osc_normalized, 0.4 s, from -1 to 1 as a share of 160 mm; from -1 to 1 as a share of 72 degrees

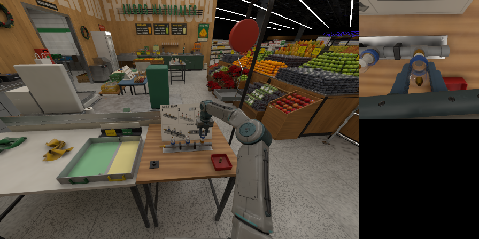R 700 0 135, -1 0 -100, 18 -98 0, 30. Camera 13 152 691, 85 2 -53, 3 -100 0

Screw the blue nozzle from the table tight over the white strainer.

[0.003, 0.000, -0.166, 0.000, 0.000, 0.000, 1.00]
